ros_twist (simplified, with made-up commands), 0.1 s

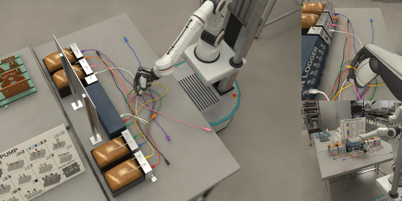R 653 108 60, 54 21 -81, -23 -89 -39, 0, tips 25 54 154, 26 80 156, 9 64 89, -14 61 79, -31 60 72. Base. Camera 1111 931 1583, -29 -42 -86, -86 51 4

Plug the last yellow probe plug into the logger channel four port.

twist: {linear: {x: 0.120, y: 0.159, z: -0.005}, angular: {x: 0.12, y: -0.11, z: 0.56}}
gripper: {position: 0.000}
thumb: {thumb_x: 0.000, thumb_y: 0.000, thumb_z: 0.000}
index: {index_x: 0.000, index_y: 0.000, index_z: 0.000}
middle: {middle_x: 0.000, middle_y: 0.000, middle_z: 0.000}
ring: {ring_x: 0.000, ring_y: 0.000, ring_z: 0.000}
little: {little_x: 0.000, little_y: 0.000, little_z: 0.000}
cmd_vel: {linear: {x: 0.000, y: 0.000}, angular: {z: 0.00}}
